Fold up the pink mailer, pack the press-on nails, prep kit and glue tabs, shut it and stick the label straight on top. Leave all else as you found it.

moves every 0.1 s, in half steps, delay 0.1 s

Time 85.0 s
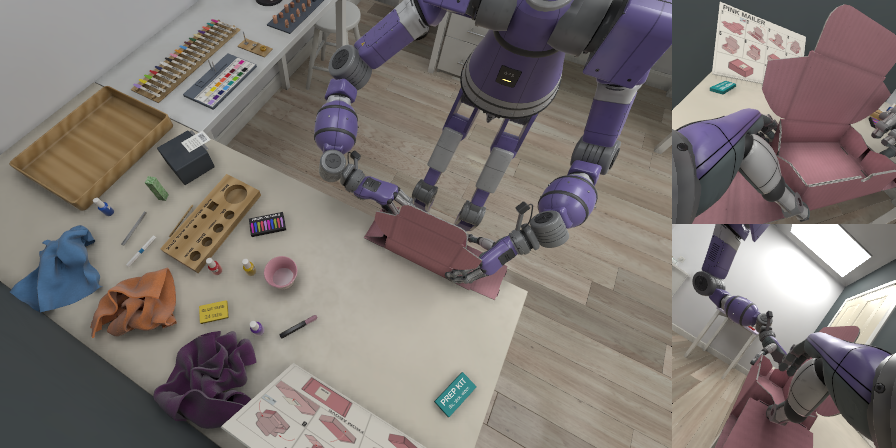C562 R540713371551579467567439458053t515511624i524580625m506580625r490540567e508670463 L577724345433564537550503587096t515512623i521384618m504388623r489392622e671696404

R512516495516500525500t501521498i499491499m500492499r500500497
R508514497511500515500t502532493i499486497m500487496
Rt502530494i499488498m500488497r500500497
Rt499498500i501507501m500505501r500500502
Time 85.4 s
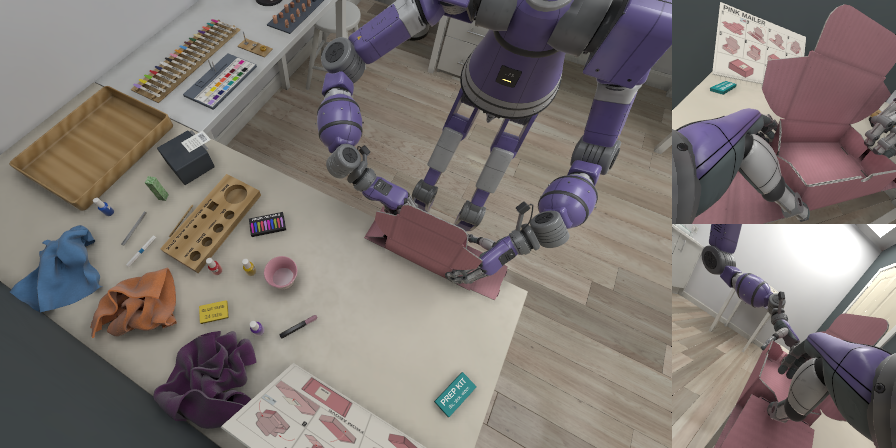C562 R541715370534591478577459451039t516518624i523571624m506572624r490540564e503664461 L577724345433565537550503587096t515512622i521384618m504388623r489392622e671696404

Rt499490502m500510503
Rt499486502 Lt500464502i499522507m502521503r498510502
Rt499488502
R502510500t499488501
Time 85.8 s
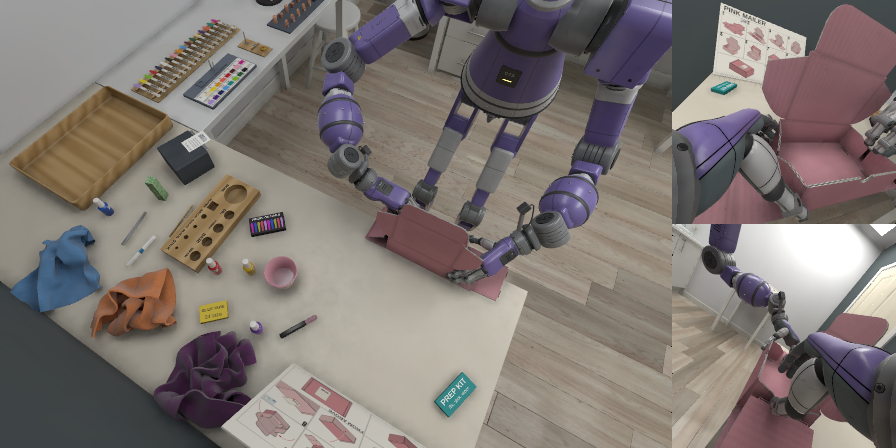C562 R542714370535591478577459452040t516522624i524577625m506577625r490540566e503664460 L577724344433564537550503587096t514512622i521384618m504388623r489392622e671696404

R498506502t499488501
R494504506t499488501
R490496505t499492500
R490488505t500501500i500499500m500499500
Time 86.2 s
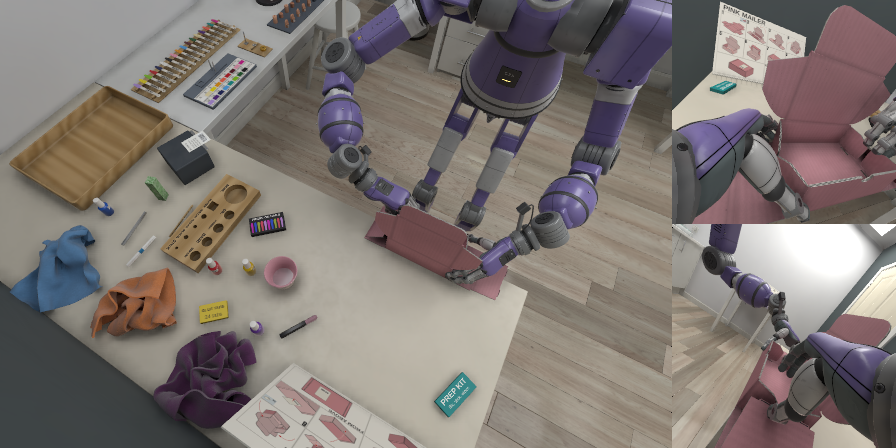C562 R542714370535591478577459452051t515511625i524578625m506577625r490540566e503664461 L577724345433564537550503587096t516513622i521384619m504389623r488393622e671696404

R488476501t501507500i500497500m500498500
R484466497t502520498i499492499m500492498r500500497
R486474497500500502500t503533493i499486497m500487496
R488490499502500504500t503534490i498483496m500484495r500500497
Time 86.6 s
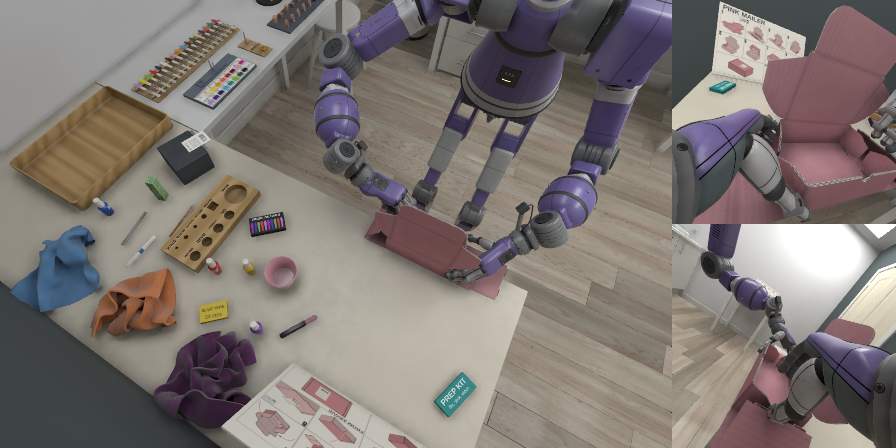C562 R539709370535591478577458452044t515516625i524575625m506575625r490540566e502662462 L577724345433564537550503587096t516513622i521385619m504389623r488393622e671696404

R488498501t502528490i499483496m499484496r500500497
R490498501502502502500t498487505i501506503m500505504r500500503
R490498501502502502500i502509504m500508505
R490500501502500502500t498482507i501506503m501507504
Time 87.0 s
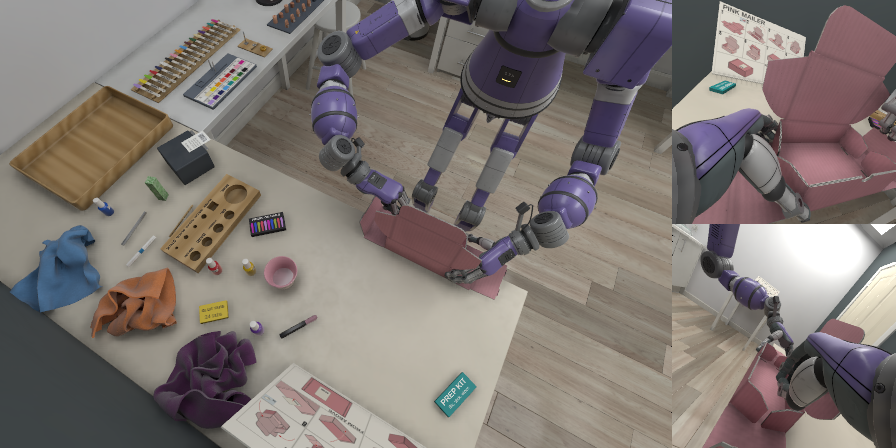C562 R536708370533592478577461451000t517547617i523559623m506558621r490540562e501660462 L577724345433564537550503587096t516513622i521385619m504389623r488393622e671696404

R490500501502500502500
R490500501502500504500t500503500i500497500m500498500
R490500503502502504500t500504500
R490500503502502502500t501513497i499494498m500496498r500500498
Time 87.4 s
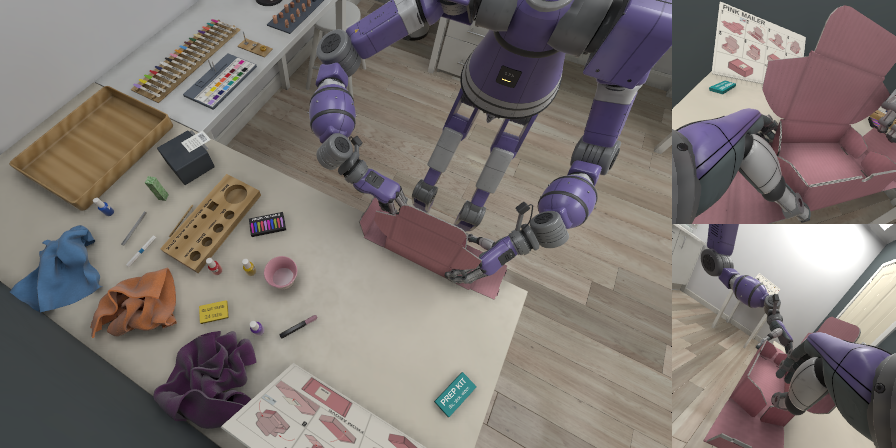C562 R534707371531593480578463450021t515529624i524565626m506566625r490540566e501659462 L577724345433564537550503587096t516513622i521385619m504389623r488393622e671696404

R490500501502500502500t500503500i500495500m500496500r500499500
R490500501502500502500m500496501
R494500502502500502500t499497502r500500501
Rt500508498i499496499m500496499r500501499 Lt497463501m502519502r498508502
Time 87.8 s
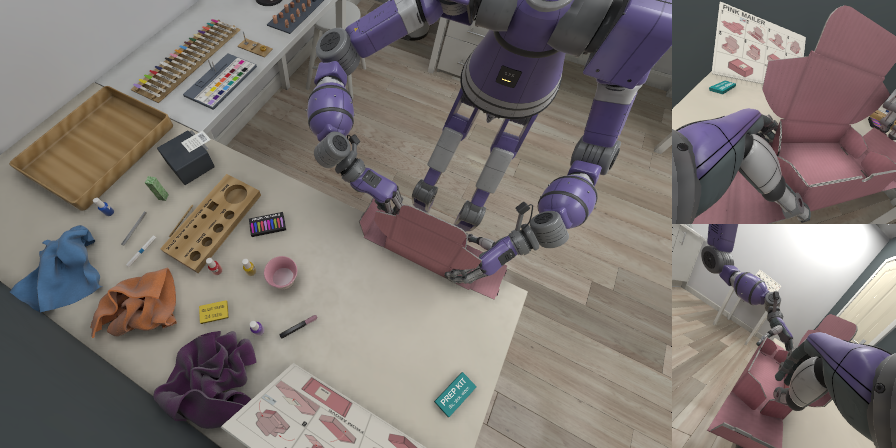C562 R532707371529594481578465449010t516535624i524560625m506562625r490540566e500658462 L577724345433564537550503587096t516513622i521385619m504389623r488393622e671696404

Rt502522492i498489496m500490495r500500497
Rt500499500i500501500m500499500r500500501
R498500502t499489502i501507501m500505501r500500501 Lt497472503i499516505m502514502r499506502
R489500515500506500500 Lt499491502i500505502m501505501r500502501
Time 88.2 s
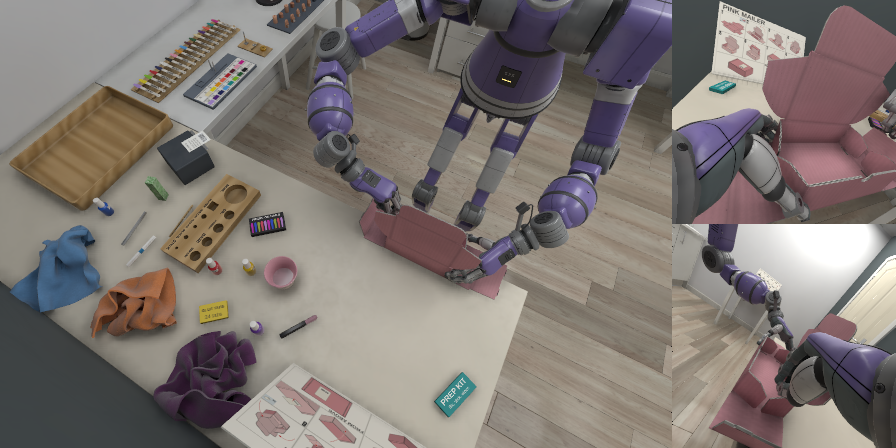C562 R532707372529594481579466449000t516545621i523555624m506555623r490540564e500658462 L577724345433564537550503587096t516512622i521384619m504389623r488393622e671696404

R480500533498510498500i500504501m500504501 Lt500501500i500499500m500499500r500499500
R475500540498512498500t500494500i500504500m500504500e491482549 L498504502t500501500i500499499m500499499r500498499
R473500540498512498500t500497500i500502500 L496504502r499499499
R473502538498512498500t500494501i500505500m500506500 L496506502t500499500r499499499
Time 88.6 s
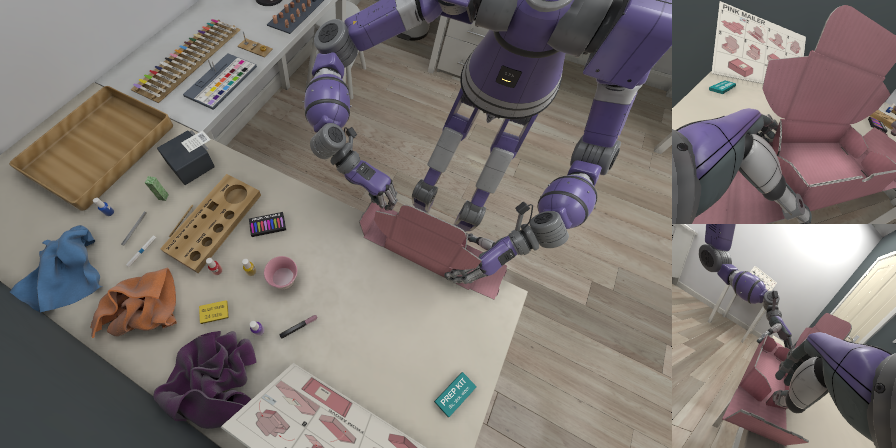C562 R528707377528594478575465444016t515531624i524563626m506562625r490540566e499656470 L577724345433564537550503587096t516516622i521382618m504387622r489392622e671696404

R473502540498512498500t500497500i500503500m500503500 L498504502t500501500i500497498m500497498r499495497
R475506540498510496500t500494500i500506500m500506500 L498504502t499507496i500492494m500491494r498490494
R477510539498510496500t501498500i500502500m500501500 Lt498509494i500492493m500491493r498489493
R481518539496510496500t501494500i500506500m500506500 Lt498506494i500494494m501494495r498491494
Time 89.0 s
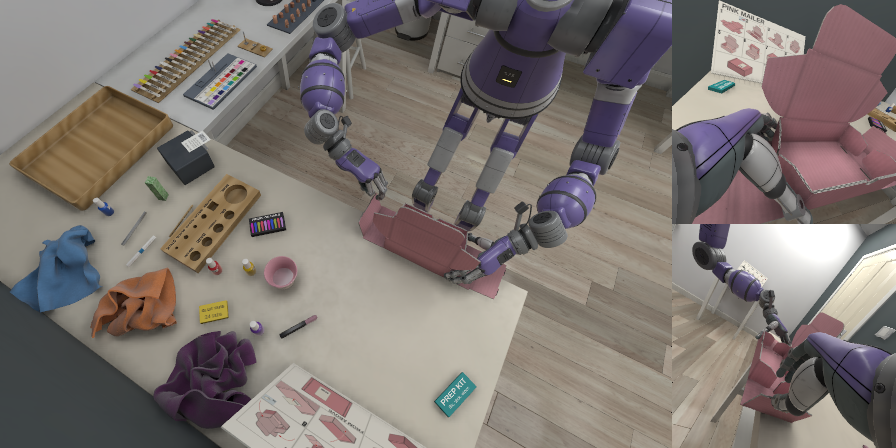C562 R522708386528593475569462438026t514526624i524568625m506568625r490540566e498652481 L576725346433564537550503586096t516519620i521378615m504383620r489389619e671696404

R481524541496510496500t500497500i500502500m500502500 Lt499501497m501501500r498495497
R481528541496510496500t500493500i500507500m500507500 Lt500497501i500507505m500504503r500501501
R483532539496510496500t500498500i500502500m500502500 Li500511509r500503503
R486542531496506496500t500493500i500507500m500507500 Lt501500501i500499499m500504503r501504503
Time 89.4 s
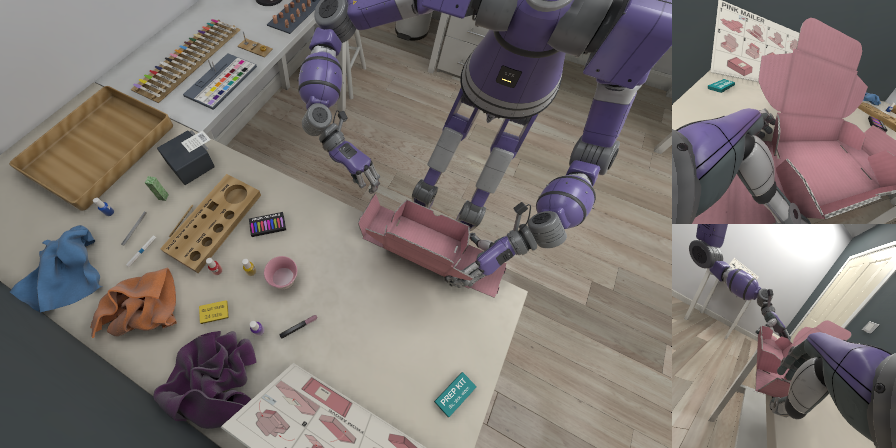C562 R518712395529591470563458434036t515521624i524572626m506572625r490540566e499651489 L576725345433564537550502586096t515525615i521373610m504380616r487380613e670696404

R489552521496504496500t500498500i500502500m500502500e510520503 Lt501495502i500500499m500501500r500501500
R491568511496502496500t500493500i500507500m500507500 Lt501480506i500506501m500506501r500501500
R494576502494498496500t500498500i500502500m500502500 Lt501464508i499518507m500510502
R502578494494496496500t500493500i500507500m500507500 Lt502458506i499521508m500512503
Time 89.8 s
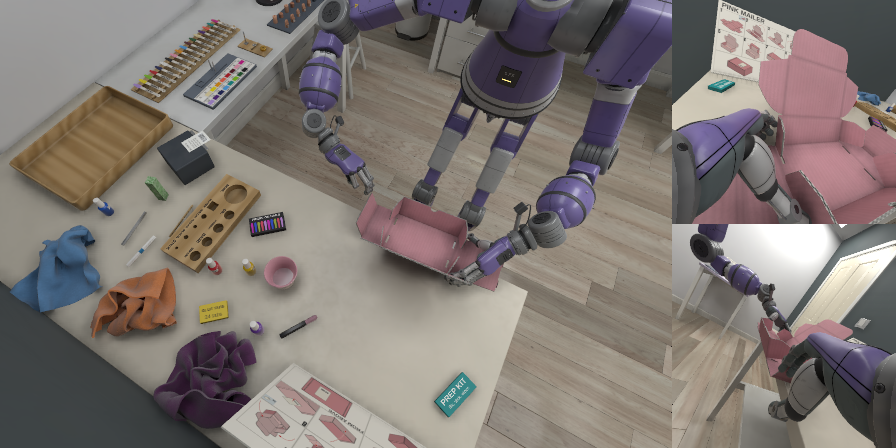C562 R515724400530589466559454433047t515516624i524578626m506578625r490540566e502656490 L576725345433564537550502587096t515518619i521378613m504384618r487383615e670696404

R507574486496494498500t500498500i500501500m500501500 Lt502468502i499516505
R518562477498492500500t500494500i500506500m500506500 Lt501480499i500510503m500505501
R526550472498488500500 Lt499494499i500504502m500503501
R519526479t500496500m500505500 Lt499505500i500507504m500501501
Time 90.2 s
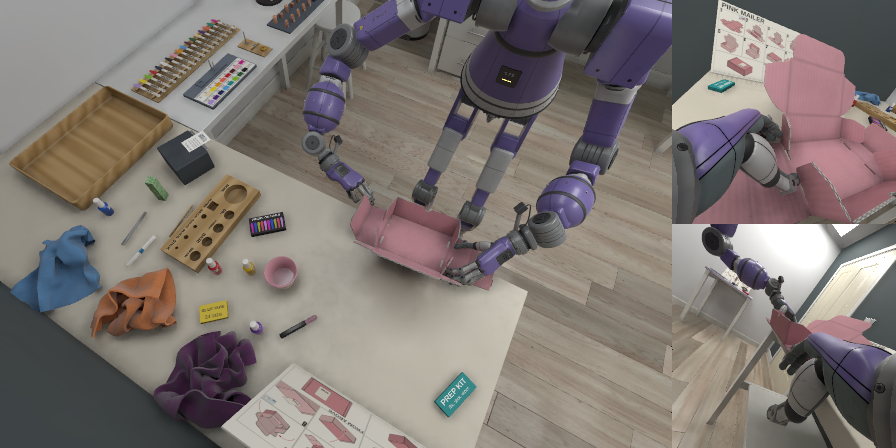C562 R517740397535587464561450438056t515511624i524583626m506582625r490540566e508669481 L576725345433564537550502587064t517476624i520399620m504395621r487384616e670696404

R509508491m500504500 Lt499518501i501501503m500497501
R502502498502500500500 Lt500526500i501495501m500494500
R502500500 Lt500527498i501490498m500493499
Lt501523497i501489497m500494499
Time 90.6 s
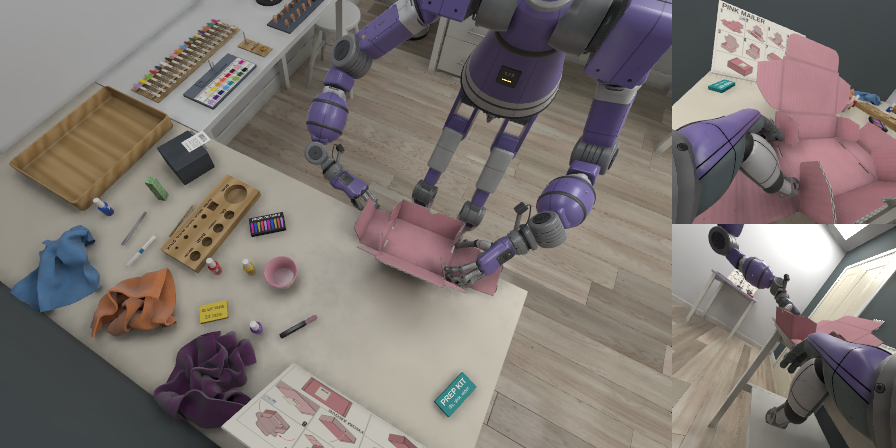C562 R520743394536586465562450440064t515507624i524586626m506587625r490540566e510672476 L576725345433564537550502587075t514487625i520402624m504394622r487384616e671696404

R500500500 Lt501517496i500491497m500495499
Lt501513497i500493498
Lt501509497i500495498m500498499
Lt501506498
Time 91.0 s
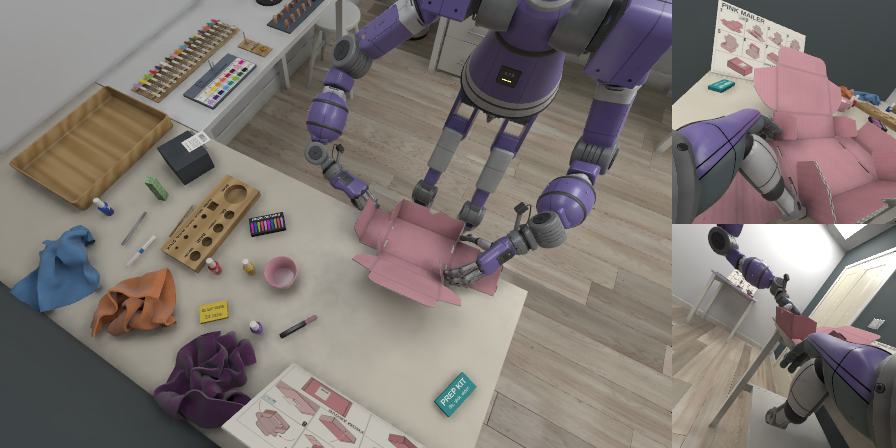C562 R520743394536586465562450440064t515507624i524586626m506587625r490540566e510672477 L576725345433564537550502586096t514512621i521390621m504387621r487383616e671696404

Lt501504498i500497499m500499499
Lt500503499
Rm500499500 Lt500503499m500499500
Lt500504499i501498499m500499500r500501501
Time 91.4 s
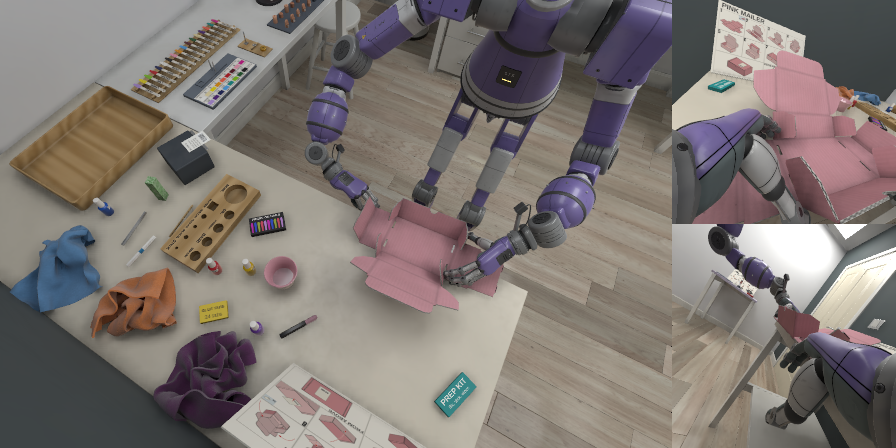C562 R520743394536586465562450440065t515507624i524586626m506588625r490540566e510672477 L576725345433564537550502587096t515518619i520387620m504386620r487383616e670696404

Lt500503499m500499500
R496500504e494494500 L502498500
R485500509 L508492497
R479500515 L513488493
